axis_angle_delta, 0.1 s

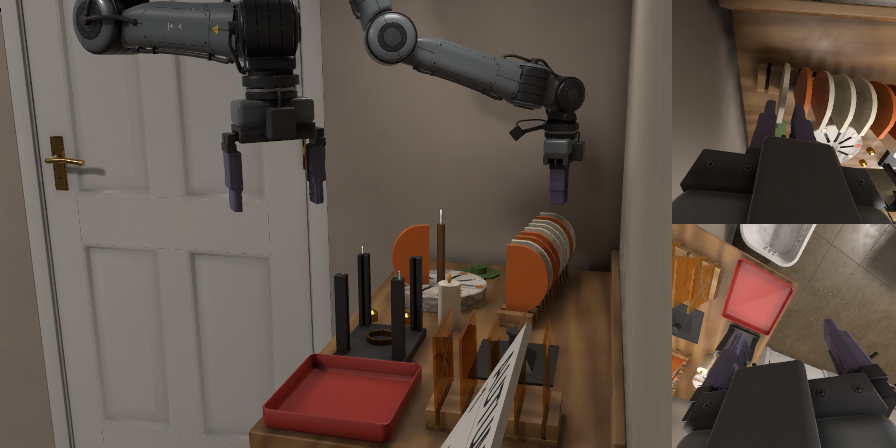R 160 -350 1120, 0 0 -100, -78 -62 0, 94. L 470 385 982, 0 0 -100, -14 -99 0, 22. Base. Camera 542 -1247 1310, -31 92 -23, 95 31 -3

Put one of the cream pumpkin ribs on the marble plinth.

left position: -0.1 -0.1 -1.0; rotation: 0.19 -0.28 -0.94 0.2
